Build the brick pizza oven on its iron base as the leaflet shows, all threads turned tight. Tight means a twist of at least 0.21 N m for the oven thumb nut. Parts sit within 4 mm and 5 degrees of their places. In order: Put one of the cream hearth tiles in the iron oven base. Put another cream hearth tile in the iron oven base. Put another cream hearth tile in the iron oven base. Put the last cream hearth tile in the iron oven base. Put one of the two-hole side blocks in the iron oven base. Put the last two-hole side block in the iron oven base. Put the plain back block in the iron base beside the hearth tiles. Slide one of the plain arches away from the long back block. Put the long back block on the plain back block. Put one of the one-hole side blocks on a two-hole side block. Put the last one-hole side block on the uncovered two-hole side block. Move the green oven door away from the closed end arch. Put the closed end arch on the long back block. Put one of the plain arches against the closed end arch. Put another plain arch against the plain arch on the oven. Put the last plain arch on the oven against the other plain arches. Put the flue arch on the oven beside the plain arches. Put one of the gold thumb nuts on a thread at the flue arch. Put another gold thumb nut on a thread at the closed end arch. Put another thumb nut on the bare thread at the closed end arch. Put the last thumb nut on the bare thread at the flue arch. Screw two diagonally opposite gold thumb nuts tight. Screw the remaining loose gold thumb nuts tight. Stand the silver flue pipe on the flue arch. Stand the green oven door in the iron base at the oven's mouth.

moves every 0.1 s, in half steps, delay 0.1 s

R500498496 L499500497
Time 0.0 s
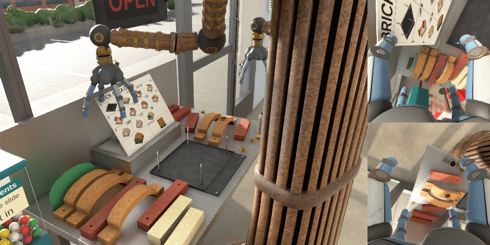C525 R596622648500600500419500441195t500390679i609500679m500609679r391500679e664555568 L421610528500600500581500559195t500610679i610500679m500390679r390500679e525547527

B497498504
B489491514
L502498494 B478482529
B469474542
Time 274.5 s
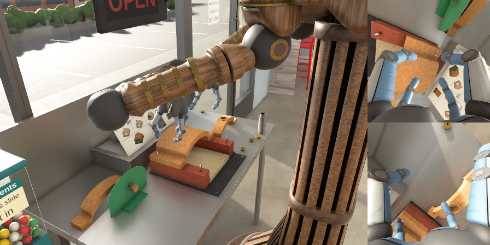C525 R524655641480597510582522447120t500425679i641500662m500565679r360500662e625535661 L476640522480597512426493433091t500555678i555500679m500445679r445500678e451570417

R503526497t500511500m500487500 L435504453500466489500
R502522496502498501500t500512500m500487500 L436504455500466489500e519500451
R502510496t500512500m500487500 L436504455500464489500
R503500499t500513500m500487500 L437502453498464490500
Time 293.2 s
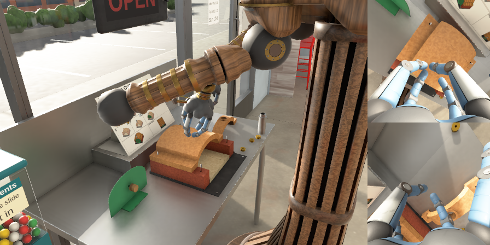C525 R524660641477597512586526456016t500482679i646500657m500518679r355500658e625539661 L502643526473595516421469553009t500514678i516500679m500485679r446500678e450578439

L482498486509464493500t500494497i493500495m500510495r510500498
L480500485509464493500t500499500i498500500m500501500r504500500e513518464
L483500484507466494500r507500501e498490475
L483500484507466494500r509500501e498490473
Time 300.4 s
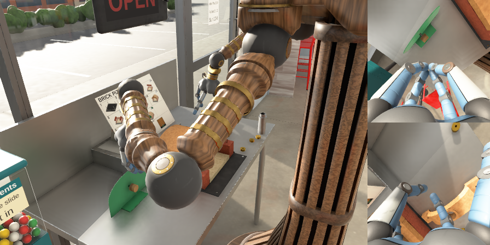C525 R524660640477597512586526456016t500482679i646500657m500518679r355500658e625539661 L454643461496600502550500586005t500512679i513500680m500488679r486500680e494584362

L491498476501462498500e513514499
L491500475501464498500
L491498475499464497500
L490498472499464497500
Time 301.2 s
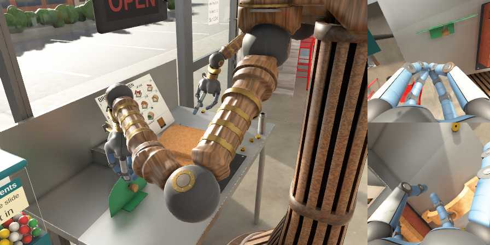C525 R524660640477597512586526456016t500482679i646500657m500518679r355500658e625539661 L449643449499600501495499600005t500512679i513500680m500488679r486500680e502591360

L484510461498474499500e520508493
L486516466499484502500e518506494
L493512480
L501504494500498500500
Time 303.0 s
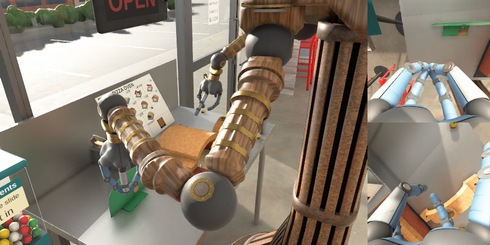C525 R528661638478597512586525456016t500482679i646500657m500518679r355500658e631538658 L449646438501600500474500597005t500512679i513500680m500488679r486500680e514592355

B445501501
B448500501
B457500501
B471500501
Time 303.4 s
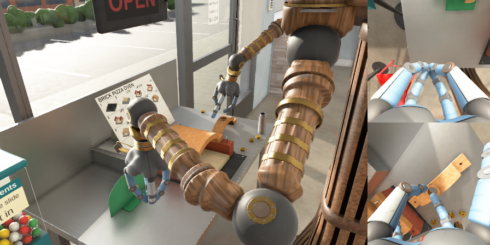C525 R550659624477596512586526457016t500482679i646500657m500518679r355500658e650539646 L472645423500600501474499597005t500512679i513500680m500488679r486500680e534592343

B487500500
hold
hold
hold
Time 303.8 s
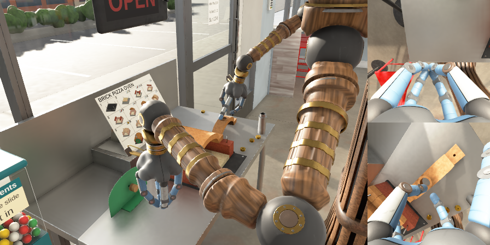C525 R556660621477597512586526457016t500482679i646500657m500518679r355500658e656539642 L478646420500600500474500597005t500512679i513500680m500488679r486500680e541593339

hold
hold
hold
hold
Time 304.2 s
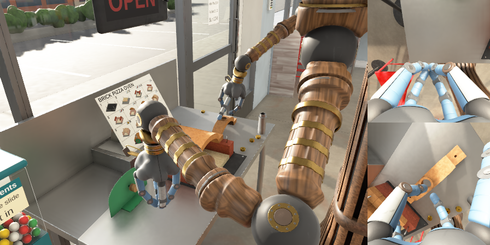C525 R556660621477597512586526457016t500482679i646500657m500518679r355500658e657539642 L478645420500600500474500597005t500512679i513500680m500488679r486500680e541592339

hold
hold
R500522496
R501544492
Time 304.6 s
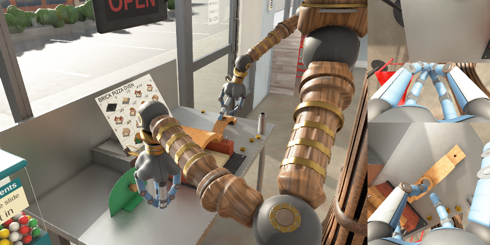C525 R556660621477597512586526457016t500482679i646500657m500518679r355500658e657539642 L478646420500600500474500597005t500512679i513500680m500488679r486500680e541593339

R499548491
R501542494500502500500
R502530496
R501520498
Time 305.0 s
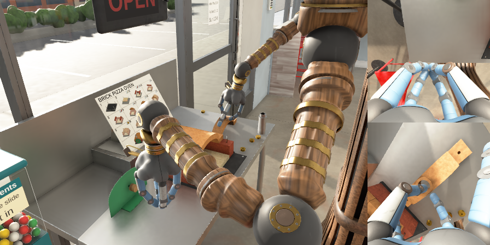C525 R555671619478597512586525456016t500482679i646500657m500518679r355500658e654548642 L478646420500600500474500597005t500512679i513500680m500488679r486500680e541593339

R503514499
R503512499
R502508501
hold
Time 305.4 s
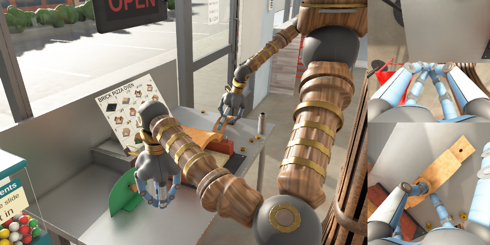C525 R555674619478597512586525456016t500482679i646500657m500518679r355500658e654550642 L478646420500600500474500597005t500512679i513500680m500488679r486500680e541592339

R503498499
Rt500503500m500497500
Rt500505500m500495500
Rt500505500m500494500
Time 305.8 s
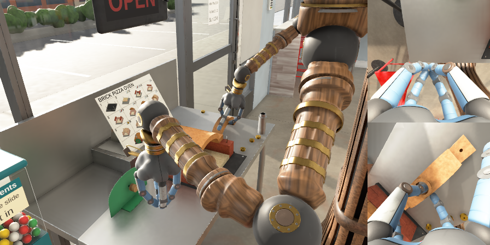C525 R555675619477597512586526456012t500485679i646500657m500516679r355500658e654550641 L478646420500600500474500597005t500512679i513500680m500488679r486500680e541593339

Rt500505500m500494500
Rt500501500
Rt500510494i497500503m500485491r502500502
Rt500520486i493500506m500471478r508500506
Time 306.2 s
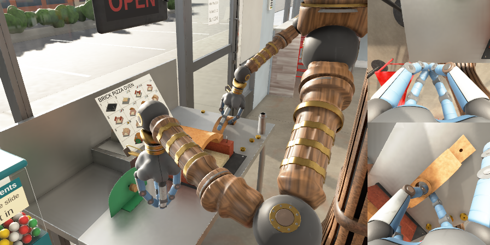C525 R555674619478597512586525456007t500487680i646500657m500513680r355500658e654550641 L478646420500600500474500597005t500512679i513500680m500488679r486500680e541592339

Rt500527480i493500506m500462468
R500496500i492500506m500463470r508500506
R503484499i492500506r508500506
R503468499i492500506r508500505
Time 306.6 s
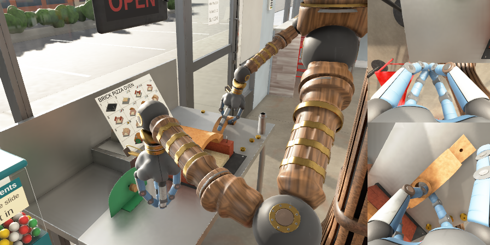C525 R555675619478597512586525456003t500489678i637500665m500511678r364500665e654550641 L478646420500600500474500597005t500512679i513500680m500488679r486500680e541593339

R501456498i492500505r508500505
R501442498i492500505r508500505
R503422499i492500505r508500505
R503402499t500527481i492500505r509500505
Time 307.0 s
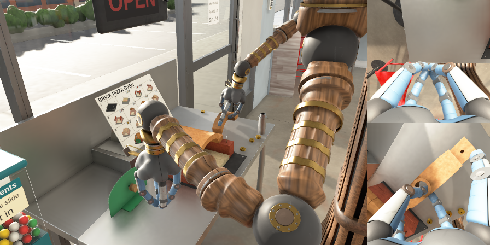C525 R555665619478597512586525456003t500488678i627500671m500511678r374500672e654544642 L478646420500600500474500597005t500512679i513500680m500488679r486500680e541593339

R503392499r509500504
R500390496
R497394481
R493404460
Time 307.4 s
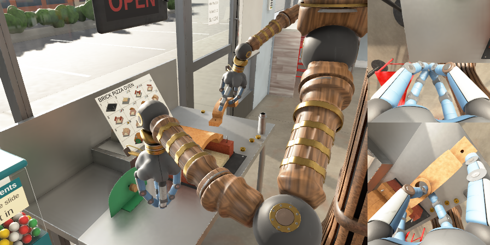C525 R555642619478597512586525456003t500488678i621500675m500511678r383500676e658527641 L478646420500600500474500597005t500512679i513500680m500488679r486500680e541592339

R488430432502502505500
R481456407504504511500
R479476397506504511500
R478486395506504511500
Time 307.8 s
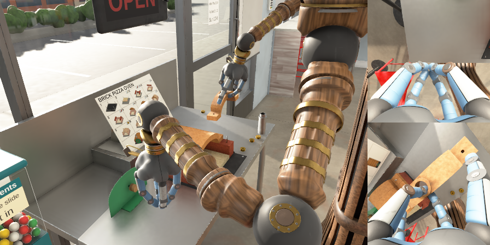C525 R551629600473595515583531455003t500488678i621500676m500511678r384500676e650521641 L478646420500600500474500597005t500512679i513500680m500488679r486500680e541593339

R480492394504504511500
R480494394503504508500
R480496394
R480496395
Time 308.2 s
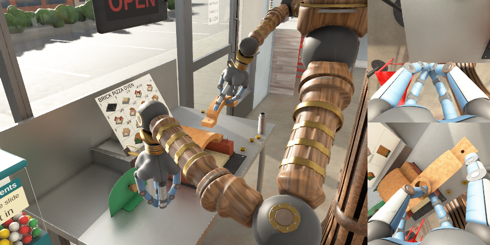C525 R546629577469593518580536453003t500488679i621500676m500511678r384500676e629530640 L478646420500600500474500597005t500512679i513500680m500488679r486500680e541592339

R480494395
R480494394
R480496394
R480498395
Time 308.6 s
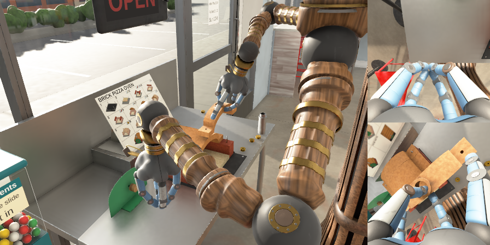C525 R541629553469593518581536453003t500488679i621500676m500511678r384500676e602538633 L478646420500600500474500597005t500512679i513500680m500488679r486500680e541592339

R481502398
R482510401501498503500
R485522418m500464472r501500501
R491530440
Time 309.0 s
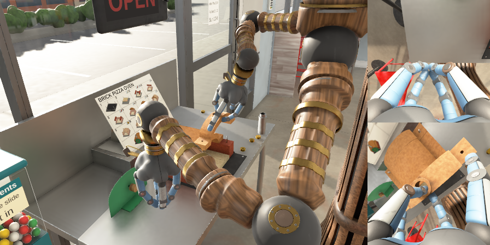C525 R536632534469593519581536453003t500488679i621500676m500511678r384500676e583544622 L478646420500600500474500597005t500512679i513500680m500488679r486500680e541592339

R497532466
R502528486
R504514495
hold
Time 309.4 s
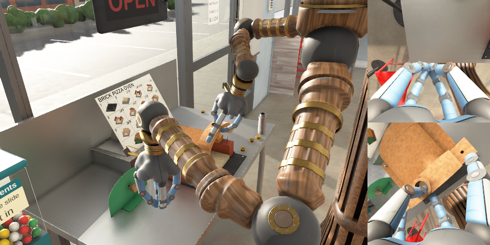C525 R535640527469593519581536453003t500488679i621500676m500511678r385500677e574552614 L478646420500600500474500597005t500512679i513500680m500488679r486500680e541592339

hold
hold
hold
hold
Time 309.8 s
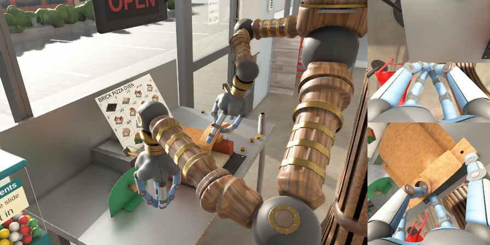C525 R535640526469593518581536454003t500488679i621500676m500511678r385500677e574552614 L478646420500600500474500597005t500512679i513500680m500488679r486500680e541592339

hold
hold
R506494502
hold
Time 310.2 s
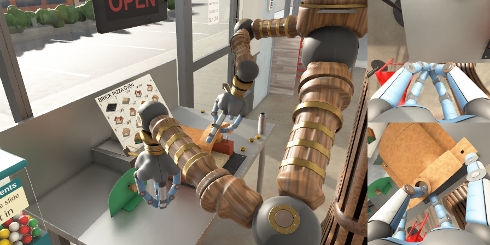C525 R535640527469593518581536454003t500488679i621500676m500511678r385500677e574552614 L478646420500600500474500597005t500512679i513500680m500488679r486500680e541593339

R506494502
hold
hold
hold
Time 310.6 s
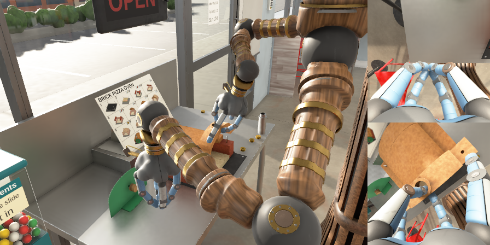C525 R535640527469593518581536454003t500488679i621500676m500511678r385500677e575552614 L478646420500600500474500597005t500512679i513500680m500488679r486500680e541593339

R502498501t500528480m500465473
R502502501501502503500
R504504500
R504504500
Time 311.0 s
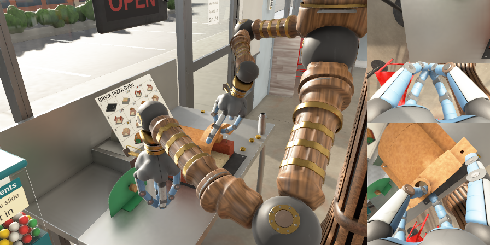C525 R535641527468593519580537453003t500488679i621500676m500511678r385500677e574553614 L478646420500600500474500597005t500512679i513500680m500488679r486500680e541592339

R504504500
R504504502
R504502502
R504502502
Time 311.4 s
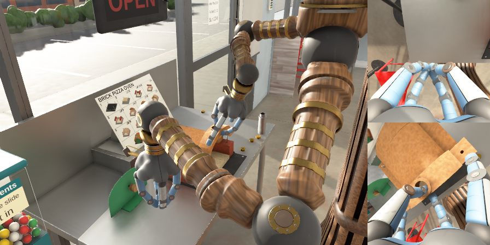C525 R535643527468593519580537453003t500488679i621500676m500511678r385500677e575554614 L478646420500600500474500597005t500512679i513500680m500488679r486500680e541592339

R504502502
R502502501
R502504501
R504504500
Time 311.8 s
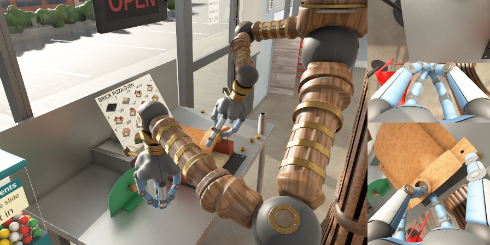C525 R535645527468593519580537453003t500488679i621500676m500511678r385500677e575555614 L478646420500600500474500597005t500512679i513500680m500488679r486500680e541592339

R504504500
R504506500499500502500
R504508500
R504506502
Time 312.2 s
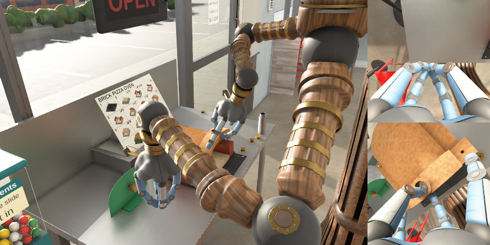C525 R535648527468593518580537453003t500488679i621500676m500511678r385500677e575557614 L478646420500600500474500597005t500512679i513500680m500488679r486500680e541592339

hold
R504496500
hold
hold
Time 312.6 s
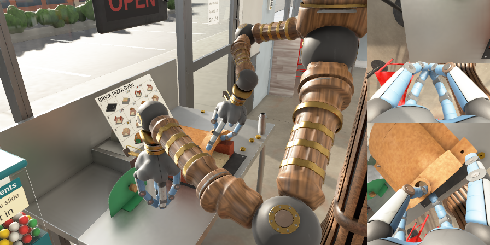C525 R535649527468593518580536453003t500488679i621500676m500511678r385500677e575558614 L478646420500600500474500597005t500512679i513500680m500488679r486500680e541592339

R502512501
R504528502
R504528500
R502522501500500500500t500522485m500473481
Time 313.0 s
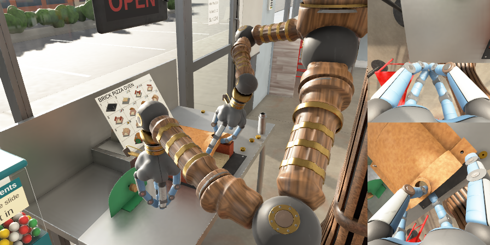C525 R535654527468593518580536453003t500488679i621500676m500511678r385500677e575561613 L478646420500600500474500597005t500512679i513500680m500488679r486500680e541593339

Rt500508496m500490495
Rt500499500m500501500
Rt500499500m500501500
Rt500499499m500502499
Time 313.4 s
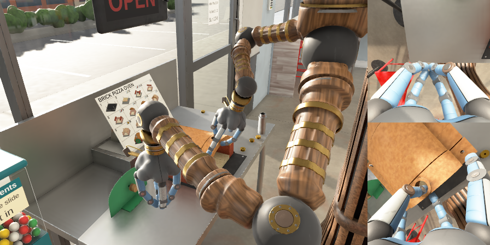C525 R535656527469593518580536453008t500486680i621500676m500513679r385500677e576562613 L478646420500600500474500597005t500512679i513500680m500488679r486500680e541592339

Rt500499499m500502499
Rt500497499m500503499
Rm500503500
Ri506500497r493500497
